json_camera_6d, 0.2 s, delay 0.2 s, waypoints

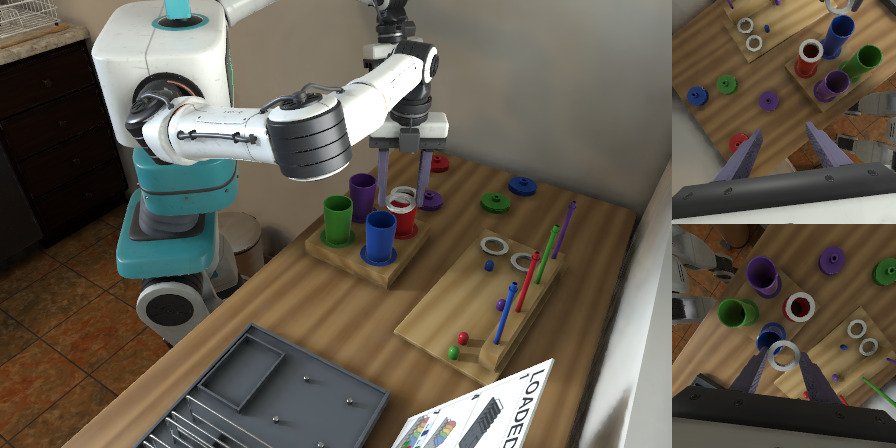R 121 -48 949, 0 79 61, 100 2 -2, 58. L 142 -246 1167, 11 90 42, -89 28 -36, 80. Base. Camera 1578, 1 -79 -62
{"right": {"position": [0.121, -0.048, 0.949], "rotation": [0.021, -0.612, 0.790, 1.000, 0.015, -0.015], "gripper": 0.058}, "left": {"position": [0.142, -0.246, 1.167], "rotation": [0.440, 0.331, -0.835, -0.891, 0.278, -0.359], "gripper": 0.080}, "base": [0.000, 0.000, 0.000]}

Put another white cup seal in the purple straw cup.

{"right": {"position": [0.078, -0.087, 1.020], "rotation": [-0.043, -0.621, 0.782, 0.999, -0.022, 0.038], "gripper": 0.048}, "left": {"position": [0.142, -0.246, 1.167], "rotation": [0.448, 0.325, -0.833, -0.887, 0.279, -0.368], "gripper": 0.080}, "base": [0.000, 0.000, 0.000]}
